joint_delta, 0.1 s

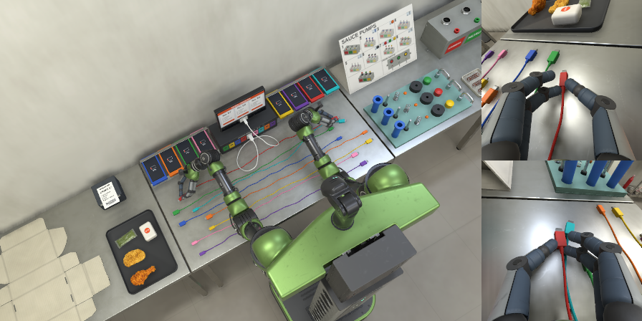R joints -1 24 84 -48 -80 158, 608 -405 784, -30 -80 -52, -94 18 28, 11, tips 0 -15 146, 12 18 146, -12 10 144. L joints 0 33 71 -50 -85 165, 621 412 786, -45 73 -51, 89 33 -32, 9, tips 0 13 146, 12 -18 147, -12 -7 142. Torso joints 433. Base. Camera -217 350 2608, 42 -13 -90, -47 -88 -10

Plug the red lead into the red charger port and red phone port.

R470486586522471427489t500515494i500500500m500472482 L483474586519492422491t500488495i500500500m500526482 B500500500
